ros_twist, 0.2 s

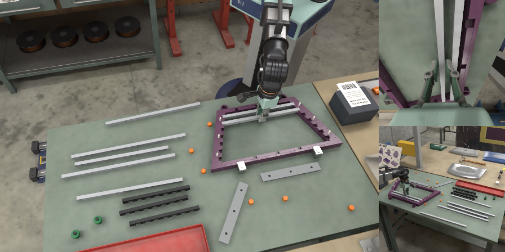R 491 325 30, 0 0 -100, -54 -84 0, 16. Base. Camera 1166 628 965, -40 -40 -82, -70 71 -1

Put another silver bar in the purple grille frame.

twist: {linear: {x: 0.004, y: -0.004, z: 0.119}, angular: {x: 0.00, y: 0.00, z: 0.00}}
gripper: {position: 0.026}
cmd_vel: {linear: {x: 0.000, y: 0.000}, angular: {z: 0.00}}
